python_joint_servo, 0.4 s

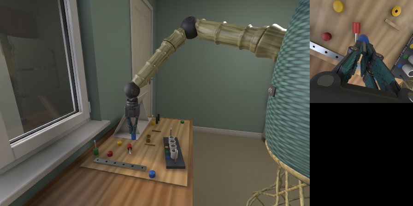R joints 110 23 35 94 -68 -44 -61, 776 -147 163, 1 1 -100, -92 -40 -1, 9. Torso joints 824. Base. Camera 332 539 563, 39 -88 -28, -91 -41 1
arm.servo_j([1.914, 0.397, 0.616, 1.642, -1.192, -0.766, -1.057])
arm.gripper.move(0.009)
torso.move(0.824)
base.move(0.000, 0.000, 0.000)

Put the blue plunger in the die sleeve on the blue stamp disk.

arm.servo_j([2.016, 0.410, 0.515, 1.903, -1.337, -0.658, -0.841])
arm.gripper.move(0.000)
